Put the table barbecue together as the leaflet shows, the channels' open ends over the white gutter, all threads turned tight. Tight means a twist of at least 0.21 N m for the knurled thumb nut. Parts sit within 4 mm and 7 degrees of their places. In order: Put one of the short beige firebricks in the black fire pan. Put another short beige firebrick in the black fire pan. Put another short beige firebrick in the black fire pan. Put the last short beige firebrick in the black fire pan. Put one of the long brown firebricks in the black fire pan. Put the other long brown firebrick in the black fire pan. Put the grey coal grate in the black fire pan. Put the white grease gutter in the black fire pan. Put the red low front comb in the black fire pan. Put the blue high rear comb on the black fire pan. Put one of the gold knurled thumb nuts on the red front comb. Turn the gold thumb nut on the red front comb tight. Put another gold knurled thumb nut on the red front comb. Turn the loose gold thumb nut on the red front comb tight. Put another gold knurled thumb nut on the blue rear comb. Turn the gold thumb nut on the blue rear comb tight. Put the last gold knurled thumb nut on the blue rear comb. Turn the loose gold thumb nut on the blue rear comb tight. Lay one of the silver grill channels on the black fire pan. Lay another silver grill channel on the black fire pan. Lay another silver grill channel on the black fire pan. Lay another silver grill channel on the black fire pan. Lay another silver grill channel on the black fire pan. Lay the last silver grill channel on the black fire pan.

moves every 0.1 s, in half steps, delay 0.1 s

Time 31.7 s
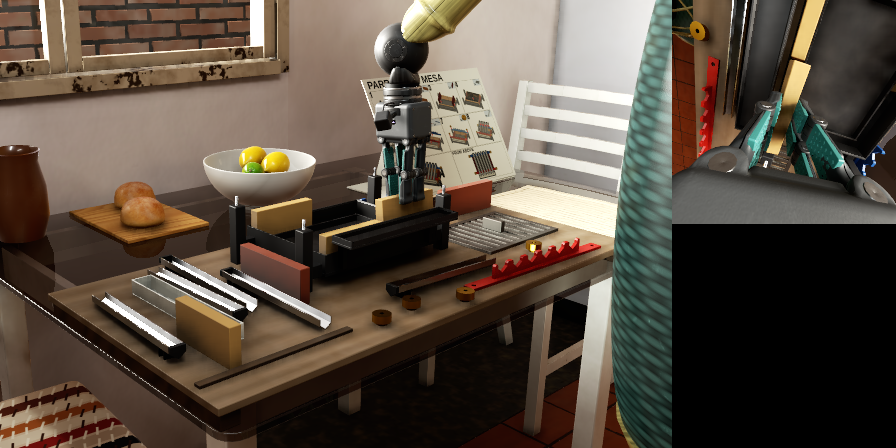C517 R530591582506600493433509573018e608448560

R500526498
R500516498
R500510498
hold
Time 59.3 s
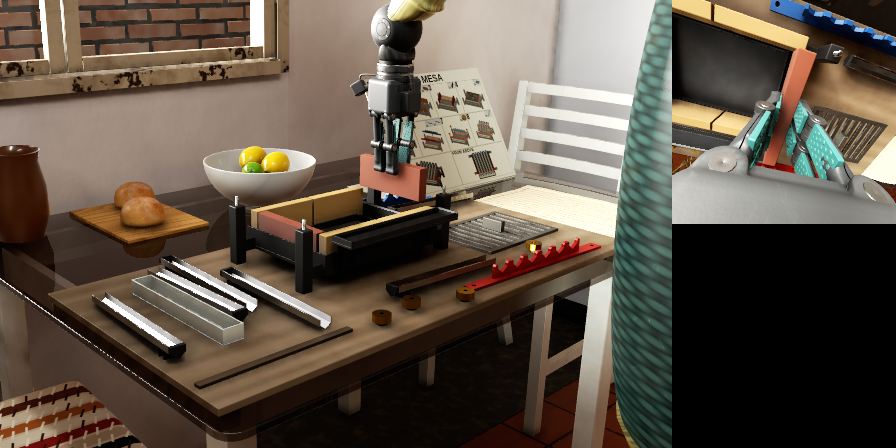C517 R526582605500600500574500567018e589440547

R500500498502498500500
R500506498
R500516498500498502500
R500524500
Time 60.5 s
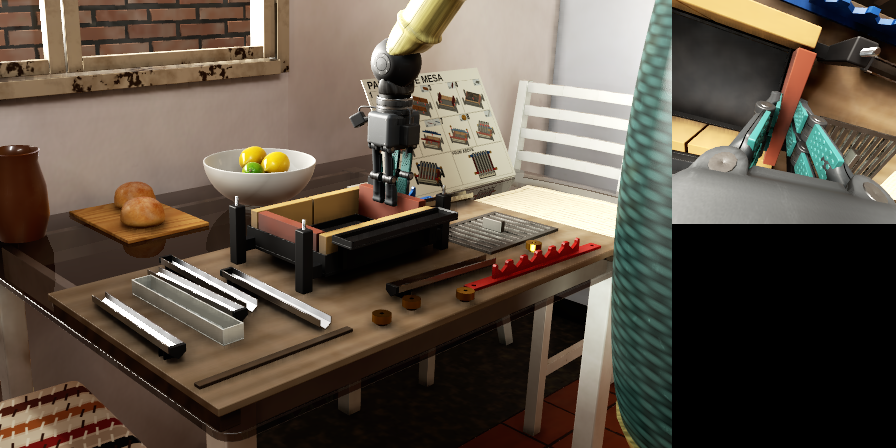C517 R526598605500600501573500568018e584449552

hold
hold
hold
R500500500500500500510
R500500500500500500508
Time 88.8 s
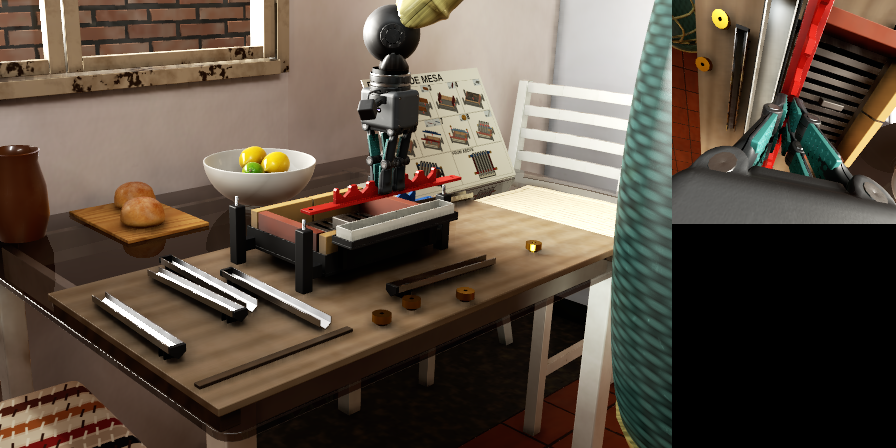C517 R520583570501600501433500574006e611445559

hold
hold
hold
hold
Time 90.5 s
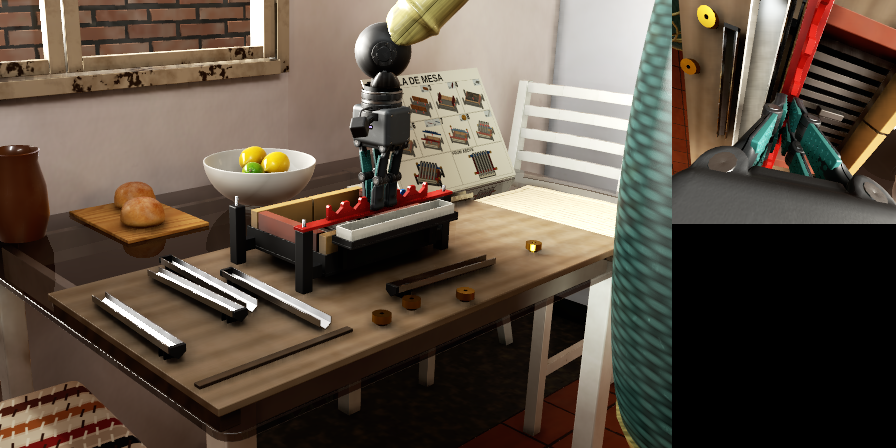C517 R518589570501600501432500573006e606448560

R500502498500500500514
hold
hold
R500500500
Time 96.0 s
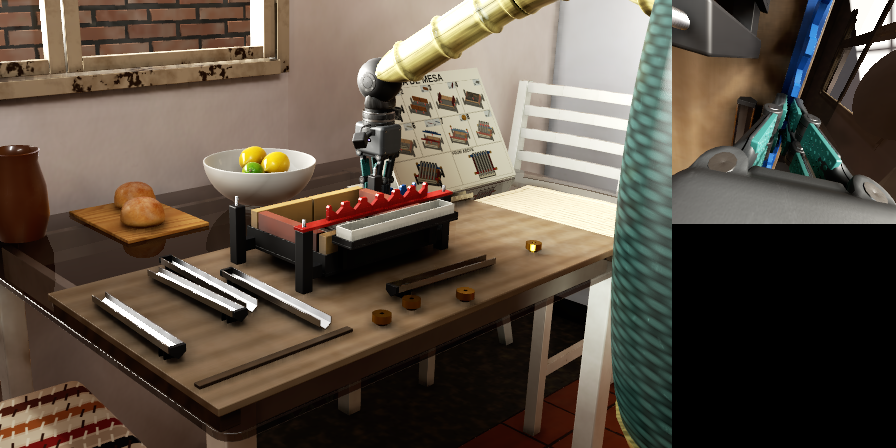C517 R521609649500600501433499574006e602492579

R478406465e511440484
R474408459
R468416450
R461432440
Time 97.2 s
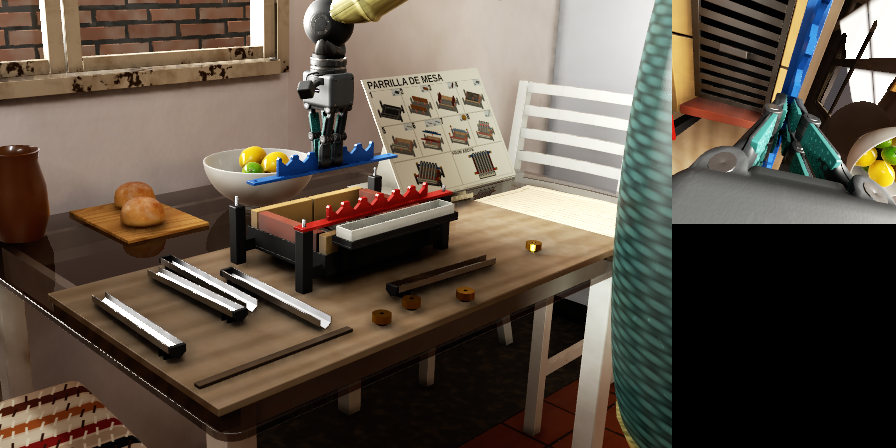C517 R494581608500600502433499574006e591465566

R478500463
R487500479
hold
hold
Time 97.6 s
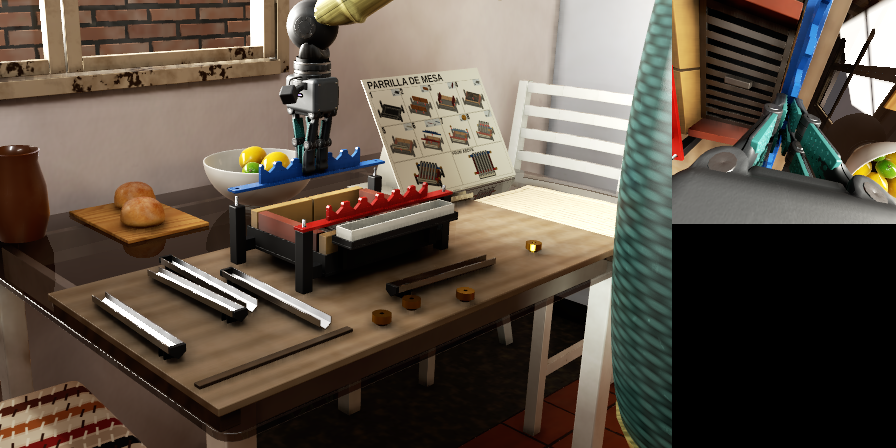C517 R490582601500600501433499574006e588464564

hold
hold
R500496496
R500496496498498498500
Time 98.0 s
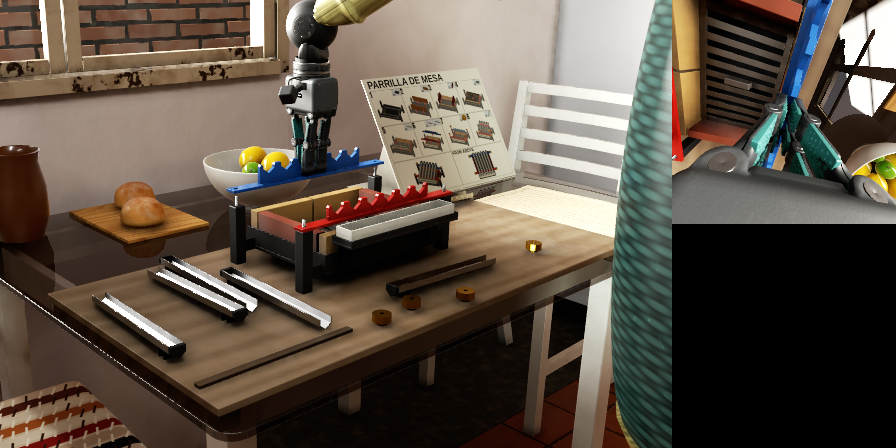C517 R489582601500600501433499574006e588464564

R500498498
R500502498
R500508498
R500512498
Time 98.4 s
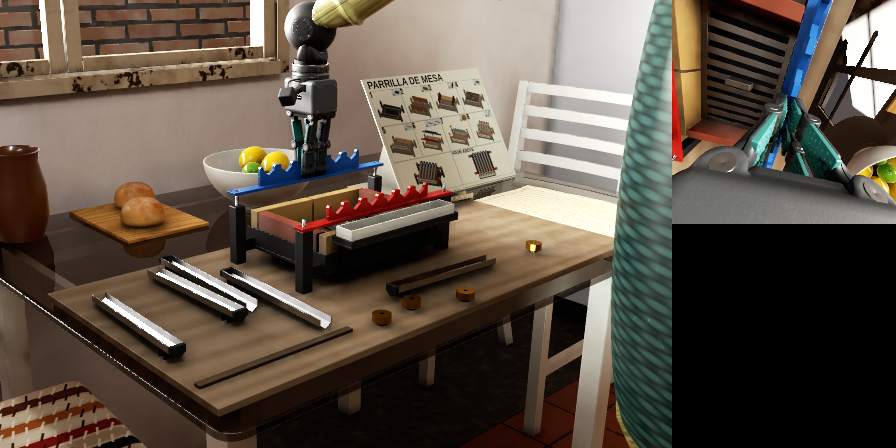C517 R490584601501600500432500573006e587465564

R500514498
R500514500e500512506
R500510500
R500504498
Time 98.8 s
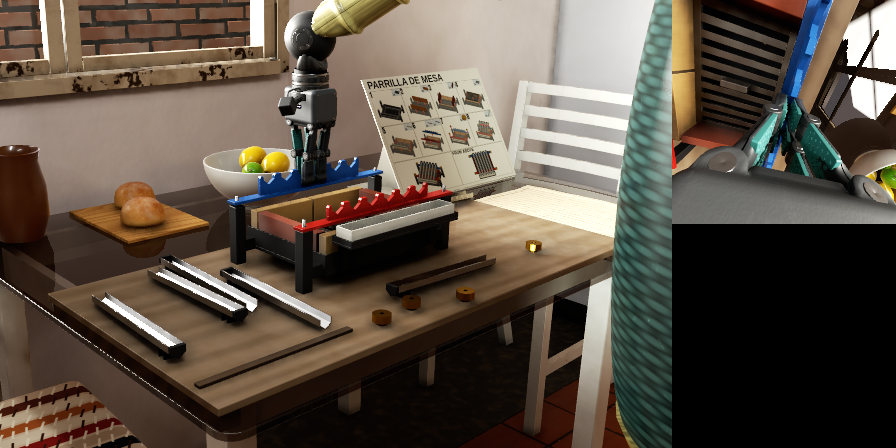C517 R489587601501600500432500573006e587467565

R500498498
hold
hold
R500500498500500500532
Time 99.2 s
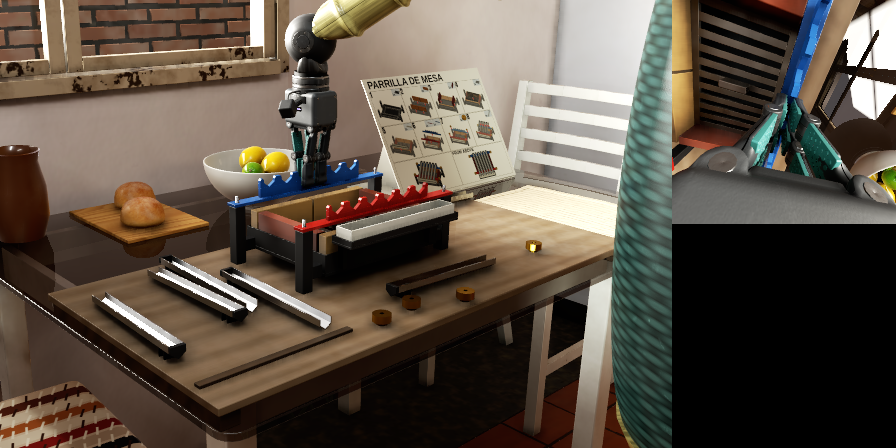C517 R490588601501600500432500573006e587468565

hold
hold
hold
hold
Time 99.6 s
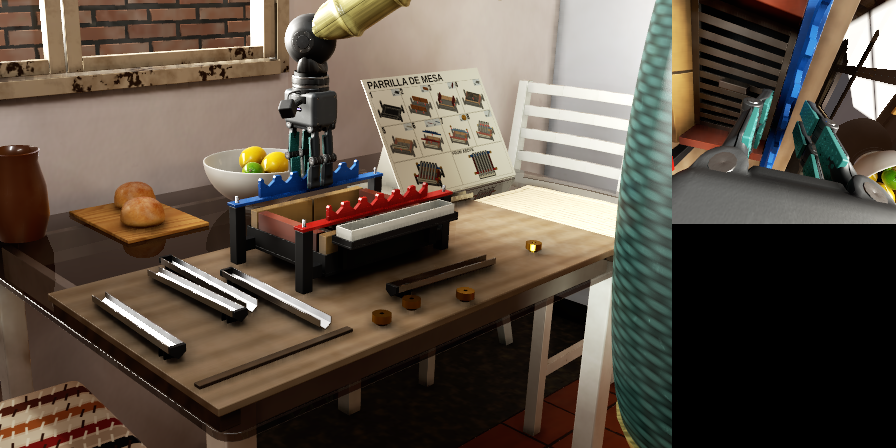C517 R489588601501600500432500573038e587468565

hold
R500492500
R500478500
R502458496500498500500
R505438488500496500500
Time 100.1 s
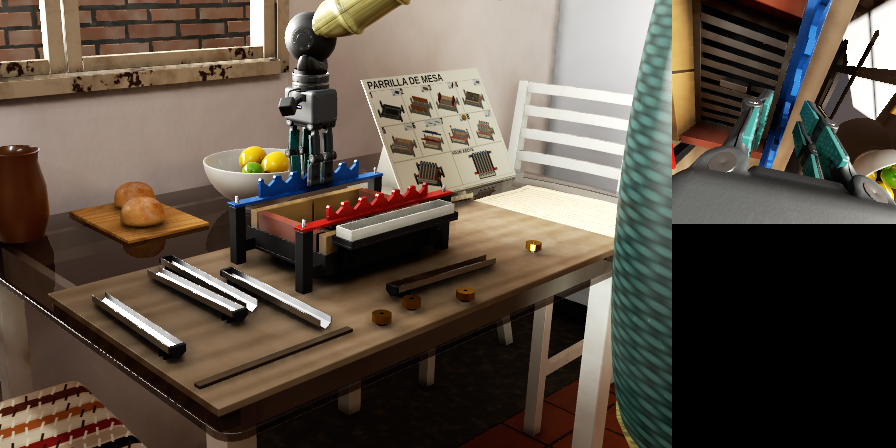C517 R489586601501600500432500573038e587467565

R516440469500486500500
R531466441502472500500e544462494
R542492422500462500500
R546504416500456500500
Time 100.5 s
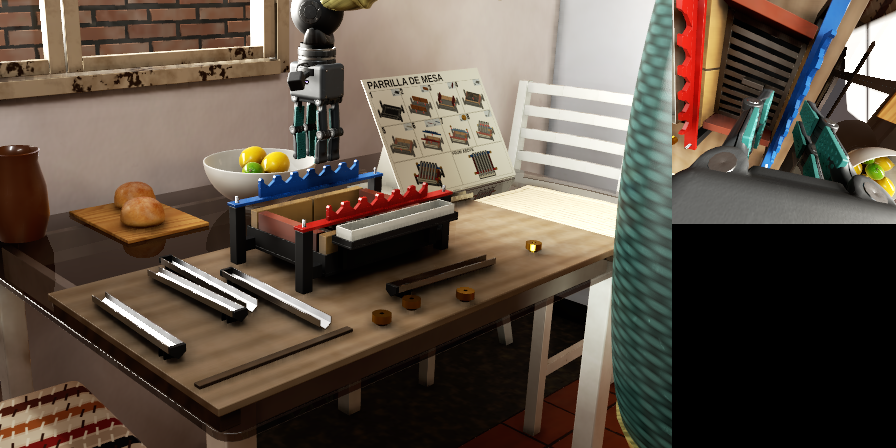C517 R493575594500600501424499565038e594459563

R546506414500456500500
R546508410500456498500e540482500
R546508412498456498500
R546510414498456500500
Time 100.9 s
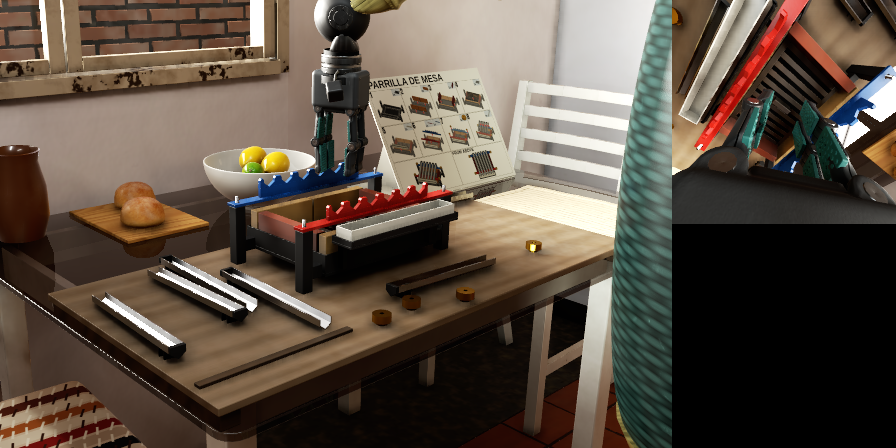C517 R503577575500600502407499537038e604453562

R546510412498456500500
R546508410500456498500
R544512412500458498500e522492499
R544522416498458500500
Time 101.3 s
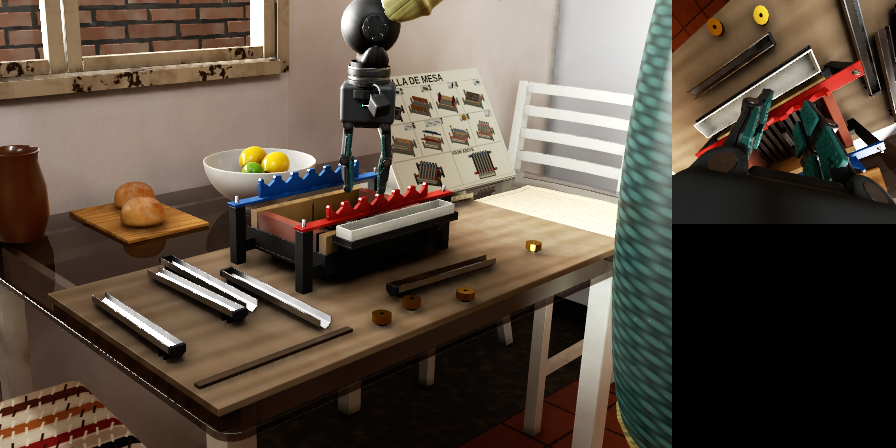C517 R513579557499600502400499505038e610449561

R542536422498460500500
R540544426498462500500
R533558434498468498500e478516507
R526574449500476498500e459526510
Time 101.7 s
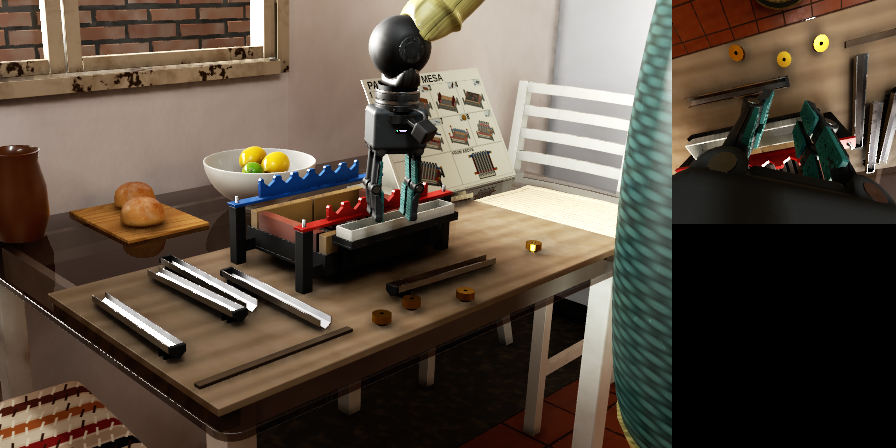C517 R523587537499600501404499472038e610450562

R522580463500482500500
R515572471498484500500
R513554475498488500500
R509538480500492502500
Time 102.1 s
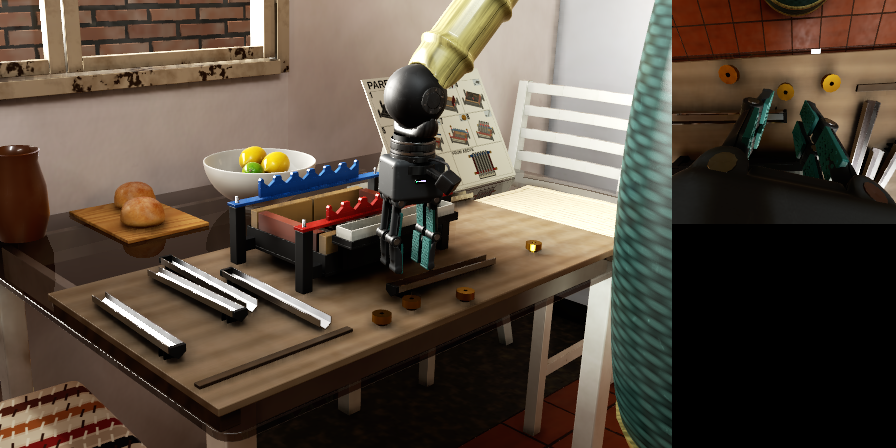C517 R527602530500600501409500460038e601455563

R507522488500494502500
R502508496
R500500500500500500500
hold
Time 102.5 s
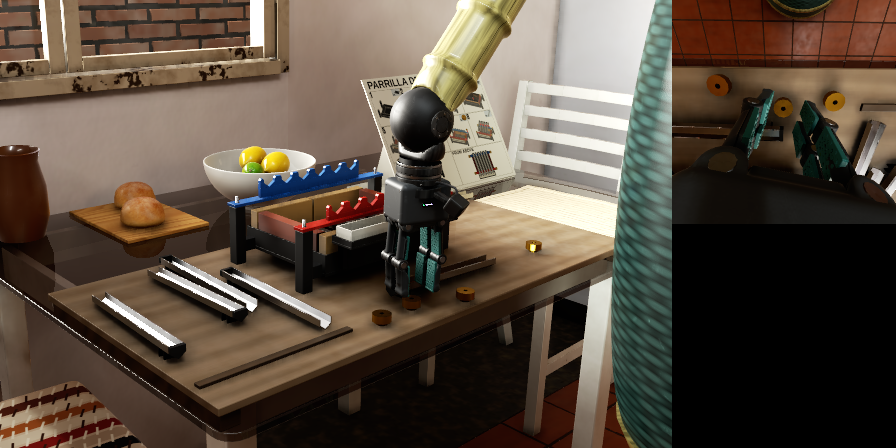C517 R529608527499600501411499455038e597457563

hold
R500512500e496510506
R500522500e488518507
R500526500e484518505
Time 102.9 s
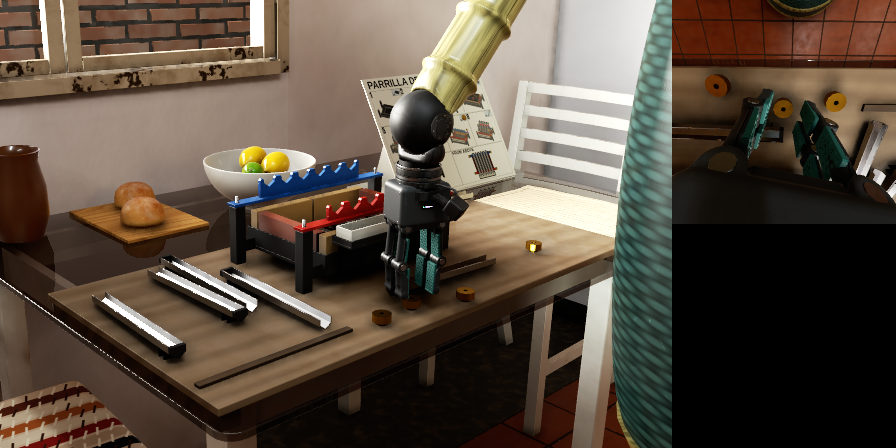C517 R529609528499600501410499456038e597457563

R500524500
R500518500
R500512500
R500506500
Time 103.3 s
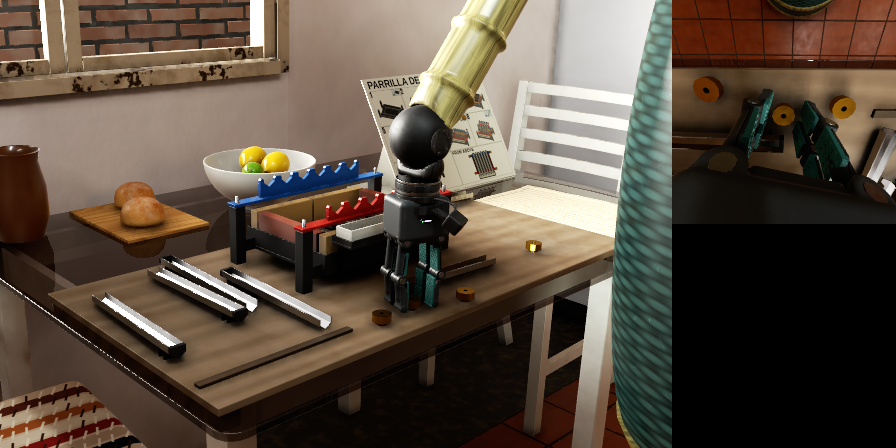C517 R529614528499600501410499456038e594461564

hold
hold
R500500498500500500462
hold
hold
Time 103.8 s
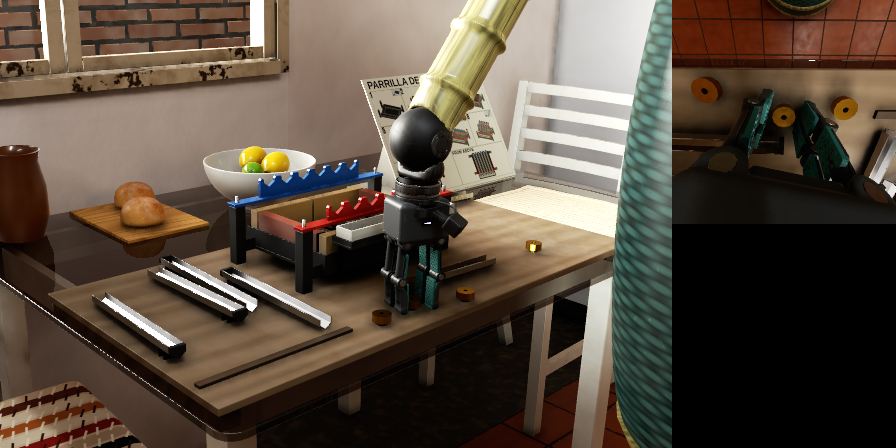C517 R529615528499600501410499456032e593461564

hold
R500494500
R500470500
R496444500500498500500e536470494
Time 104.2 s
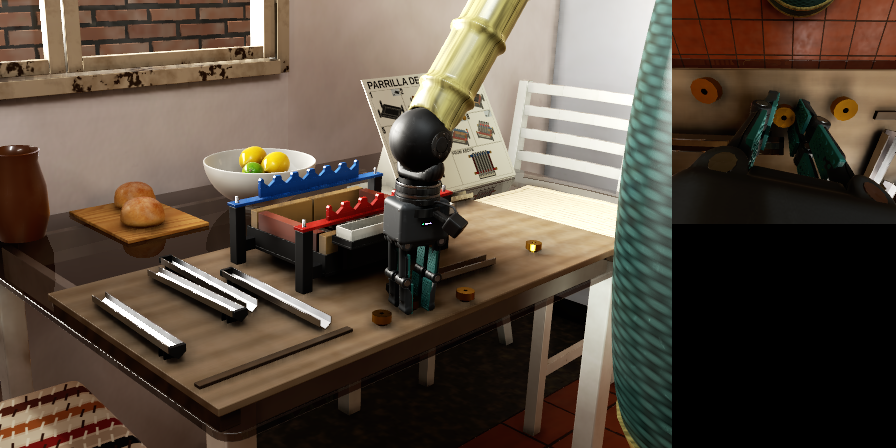C517 R529614528499600501410499456024e593461564

R482430505500486498500e540472496
R463428512500472498500e534480498
R449422520500464500500e530486499
R443418521500458500500e528492503
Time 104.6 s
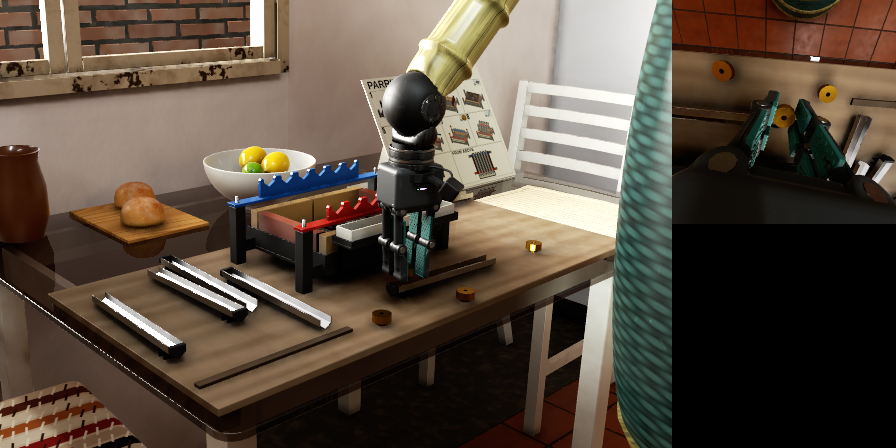C517 R525601529499600501416500446024e601455563

R433424523500452500500e512504505
R423440526500444500500e494516508
R412458532500436500500e475528511
R408472536500432500500e463536512
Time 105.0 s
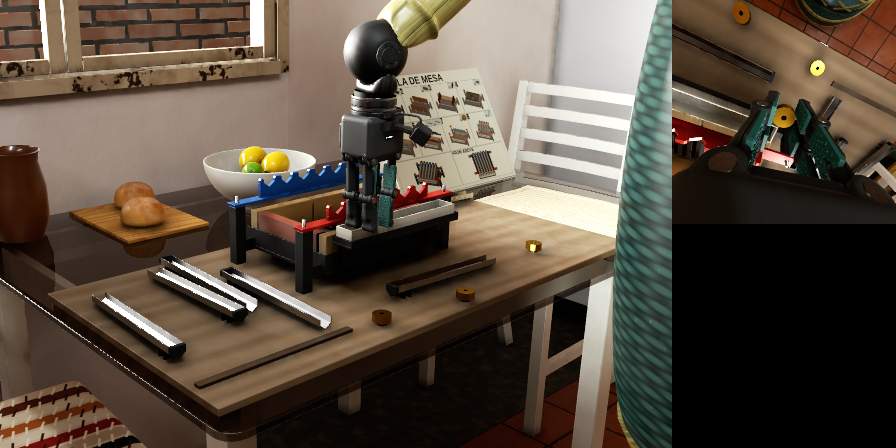C517 R511585534499600500440500420024e604456564

R416490532500438502500e457540510
R431504525500448502500e460538508
R451516518502464502500e466532506
R469518511502478502500
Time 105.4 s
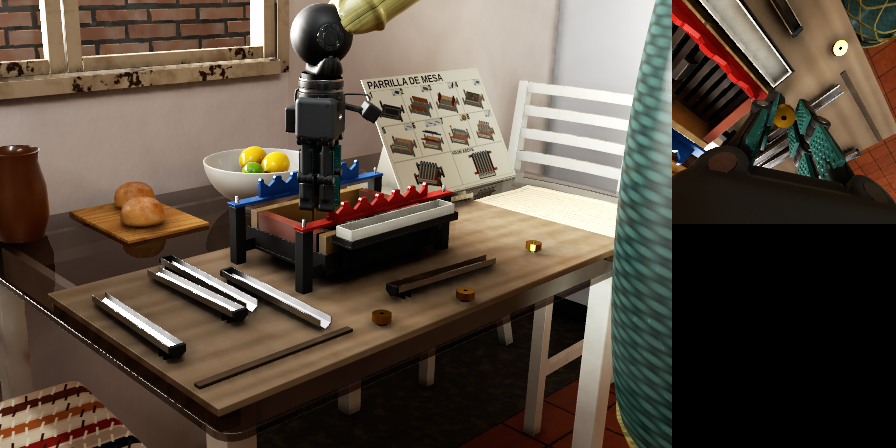C517 R492582541500600499485499401024e593465567

R486512503
R496504500500496500500
hold
hold
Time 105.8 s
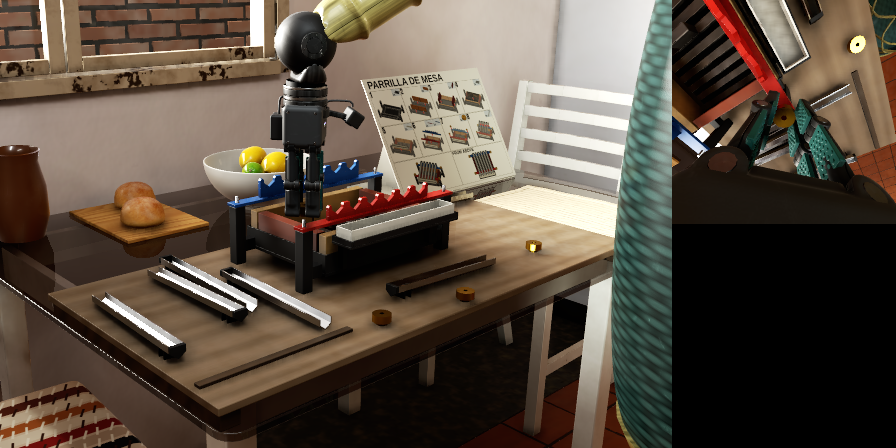C517 R489584542499600500492500400024e592467567

hold
R502502498
hold
R500506500
R498512500
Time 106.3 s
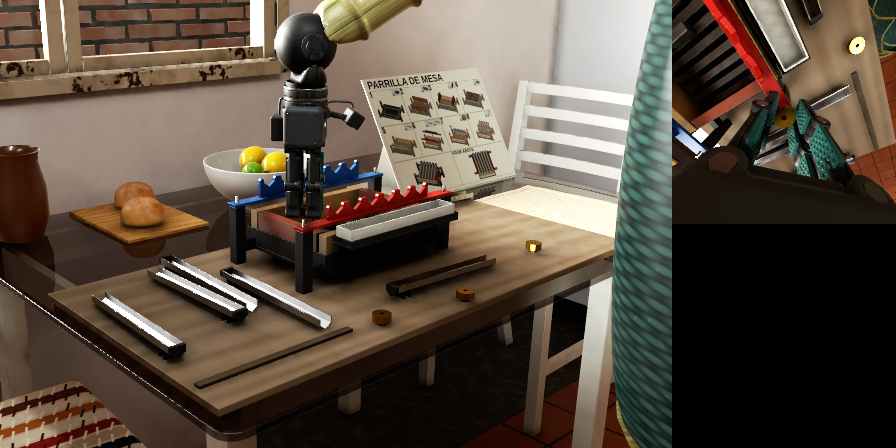C517 R489585542500600500492500400024e592467567

R500516500
R500514500
R500510498
hold
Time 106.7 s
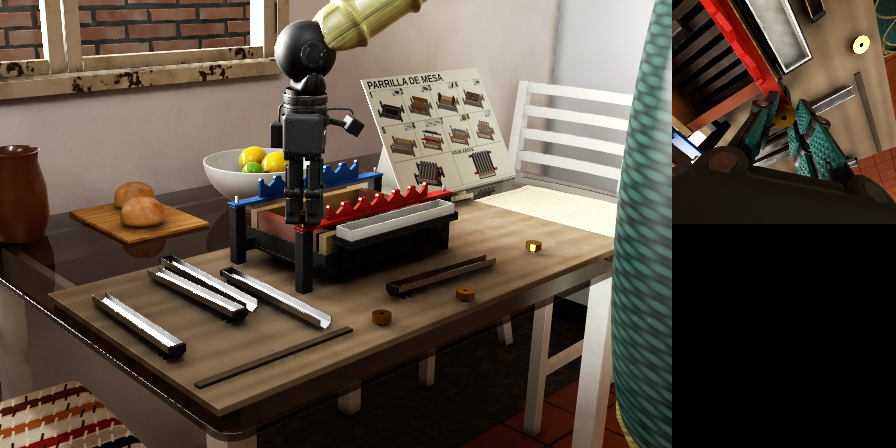C517 R489587542500600500492500400024e590468567

hold
R500504500500540500500
R500504498500580500500e489476483
R500502498500602500500
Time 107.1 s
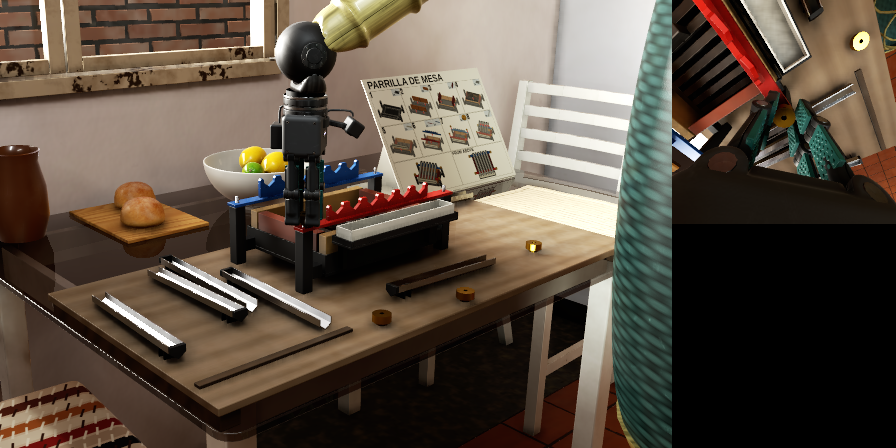C517 R489588542499600500481500402024e590467566

R500502498498608500500
R500502498498612500500e478462467
R498502498498612500500
R498500498498610500500
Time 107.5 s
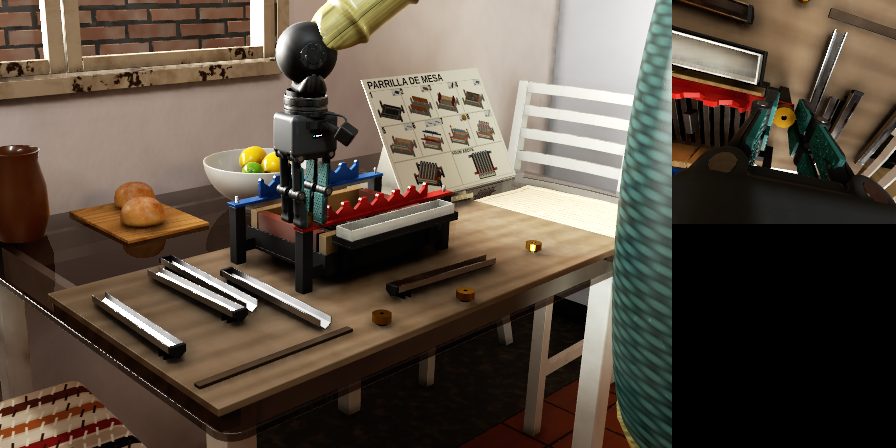C517 R489588542499600500417499445024e586459560

R498500498500610498500e470458457
R498500498500612498500
R498500498498612500500
R498500498498610500500
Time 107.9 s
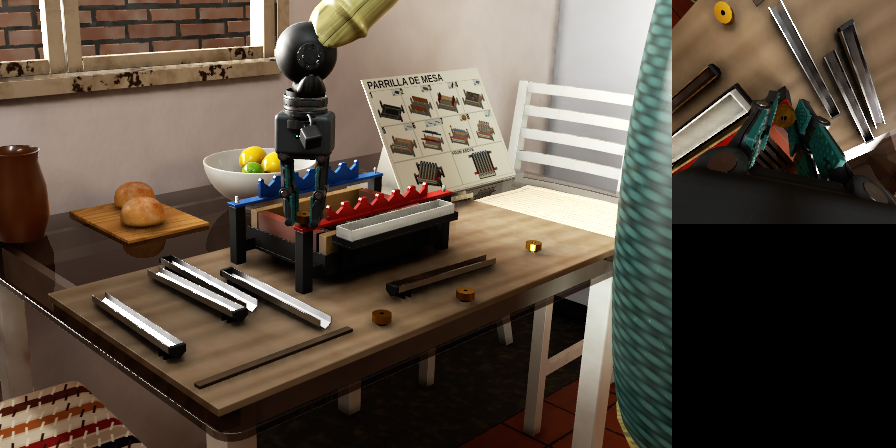C517 R489588542499600500403499525024e580450551

R498500498500610498500
R498500498500610498500
R498500498500610498500e459468436
R498500498498610498500
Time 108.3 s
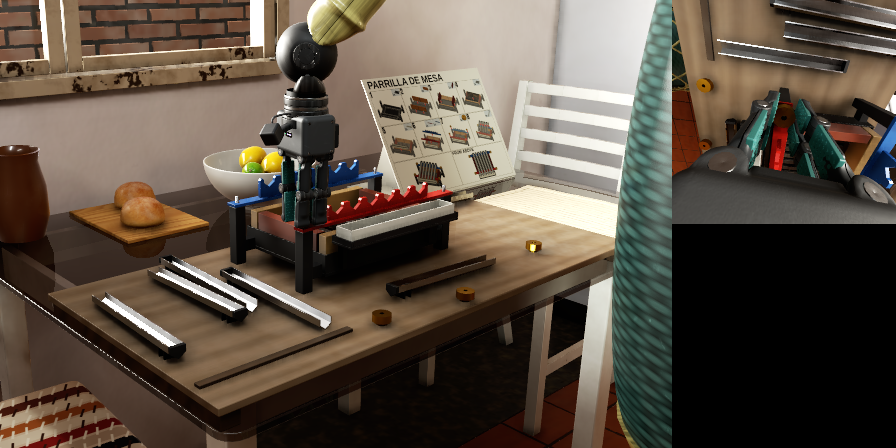C517 R489588543499600500453499588024e571441537

R498500498498610498500
R498500498498610498500
R500500498500610498500
R500500498500610498500
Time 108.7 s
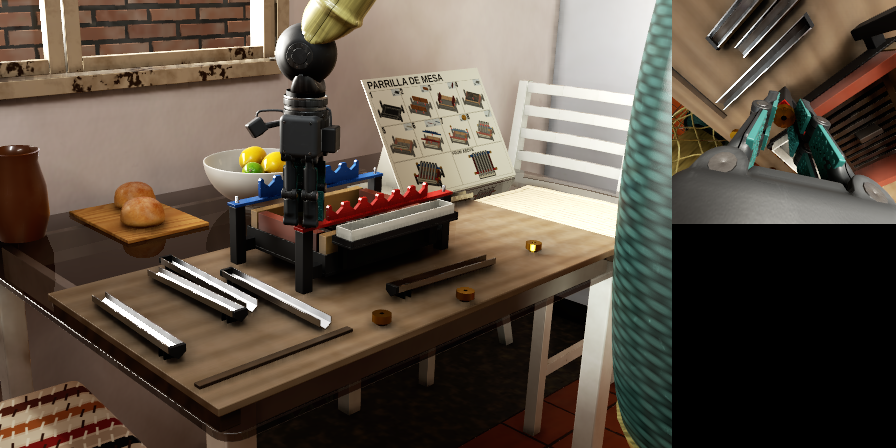C517 R489588543499600500543501590024e560435519

R500500498500610498500
R500500498500612498500
R500500498498610498500
R500500500498610498500
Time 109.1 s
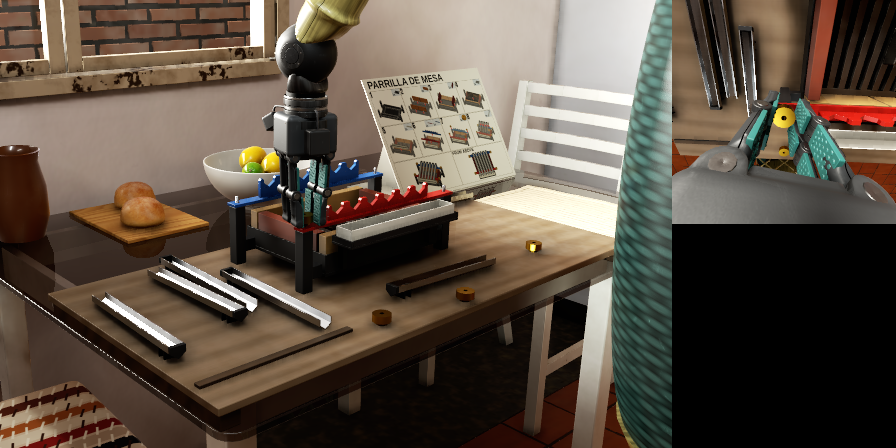C517 R489588543499600500596501528024e551433504

R500500500500610498500e459506434
R500500500500610498500
R500500500500608498500
R500500500500602498500e474510461
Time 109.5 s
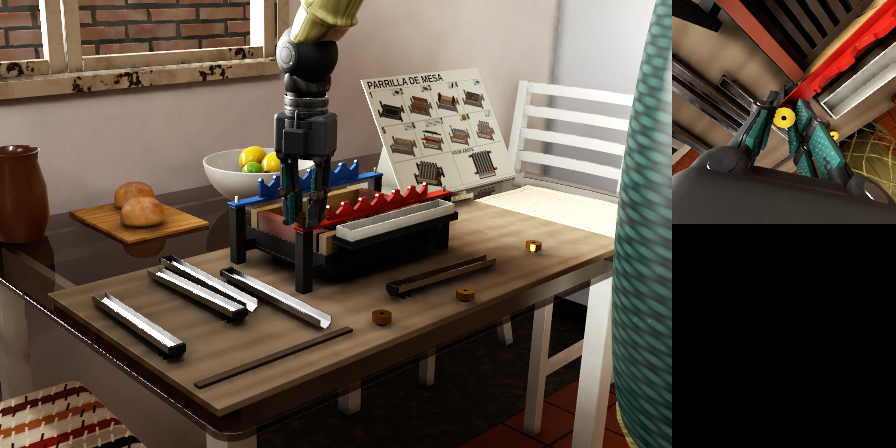C517 R489588543498600500590501457024e545434494

R500500500498596498500e491504488
R500500500498592498500e500502502
R500500500498590498500e500502502
R500500498498590498500e502500506
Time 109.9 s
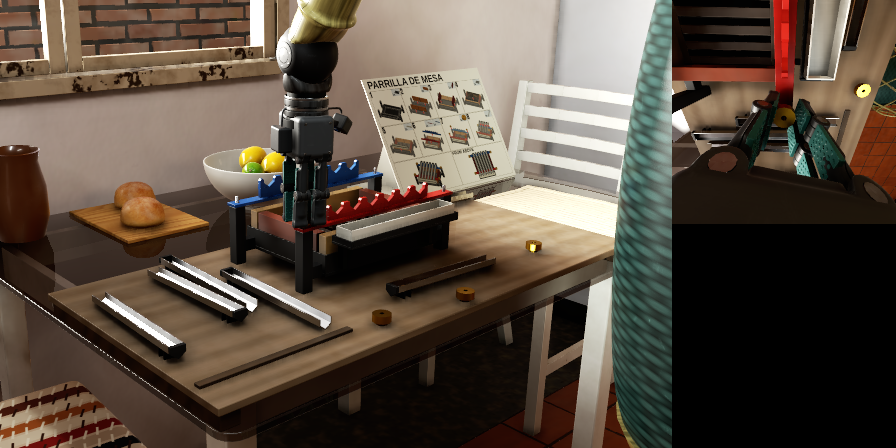C517 R489588543499600500530501404024e541435488

R500500498498590498500e502500504
R500500498498578500500e502500506
R500500498498544500500
R500500498500514500500e502500506
